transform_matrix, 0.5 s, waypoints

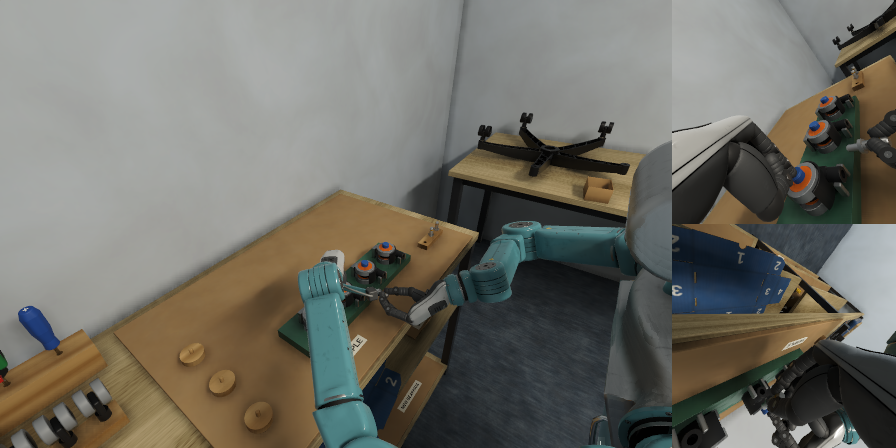R 609 31 74, 99 -2 -12, -3 92 -40, 2, tips 15 36 124, 21 55 126, 4 52 125. L 712 77 95, 16 -33 -93, -61 71 -35, 0, tips 21 -44 80, 17 -48 125, 6 -44 75. Base. Camera 325 536 630, 55 -65 -53, -78 -62 -4
right matrix: -0.122 -0.032 0.992 0.609 -0.402 0.916 -0.019 0.031 -0.908 -0.401 -0.124 0.074; gripper: 0.002; thumb: 0.015 0.036 0.124; index: 0.021 0.055 0.126; middle: 0.004 0.052 0.125
left matrix: -0.774 -0.613 0.160 0.712 -0.628 0.707 -0.326 0.077 0.087 -0.352 -0.932 0.095; gripper: 0.000; thumb: 0.021 -0.044 0.080; index: 0.017 -0.048 0.125; middle: 0.006 -0.044 0.075
base: 0.000 0.000 0.000

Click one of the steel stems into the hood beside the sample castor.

right matrix: 0.018 -0.042 0.999 0.622 -0.462 0.886 0.046 0.047 -0.887 -0.462 -0.004 0.048; gripper: 0.000; thumb: 0.015 0.042 0.123; index: 0.021 0.052 0.124; middle: 0.004 0.050 0.124
left matrix: -0.779 -0.612 0.138 0.711 -0.621 0.723 -0.302 0.078 0.085 -0.321 -0.943 0.081; index: 0.017 -0.045 0.122; middle: 0.006 -0.044 0.074
base: 0.001 0.000 0.000
